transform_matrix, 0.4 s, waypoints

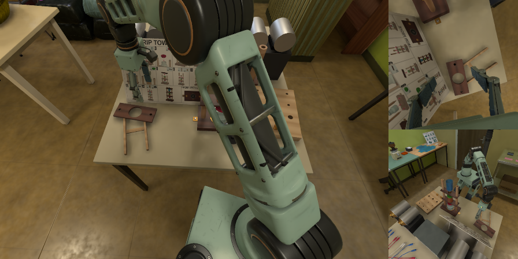R 384 500 195, 0 -1 -100, -99 -16 0, 98. Base. Camera -16 156 695, 49 16 -86, 32 -95 0
matrix: 0.158 -0.987 -0.001 0.384 -0.987 -0.158 -0.008 0.500 0.008 0.002 -1.000 0.195; gripper: 0.098
base: 0.000 0.000 0.000

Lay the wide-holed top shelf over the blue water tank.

matrix: 0.124 -0.992 0.007 0.366 -0.992 -0.124 -0.003 0.595 0.004 -0.007 -1.000 0.060
